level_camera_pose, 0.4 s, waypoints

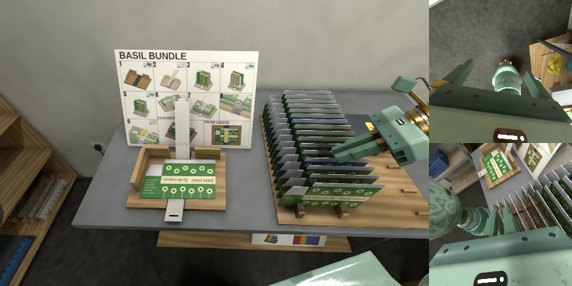R 266 335 252, -74 68 4, 22 19 96, 13. L -630 433 11, 7 100 -4, 55 0 84, 110. Base. Head -15 50. Camera 534, 0 77 64, 100 0 0
R566584313426568504522519596013 L342608253507600496555500584110 B500500500 E500500

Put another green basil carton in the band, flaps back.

R594594303422562502503500600013 L342608253506600496555500584110 E501500
